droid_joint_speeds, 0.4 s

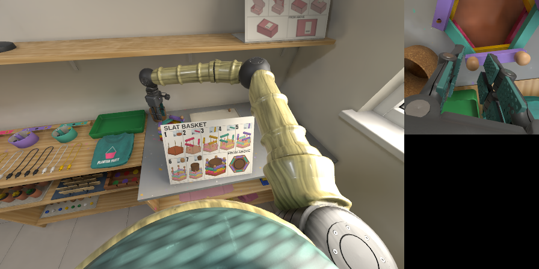R joints 100 24 76 86 -80 -81 3, 824 -4 134, 0 0 -100, -84 55 0, 31. Torso joints 588. Base. Head -20 47. Camera 126 -27 656, 64 -23 -73, -34 -94 0

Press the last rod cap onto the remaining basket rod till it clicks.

[0.05, 0.35, -0.02, 0.21, -0.02, -0.03, -0.14, 0.72, -0.002, 0.000, 0.000, 0.000, 0.00, 0.00]
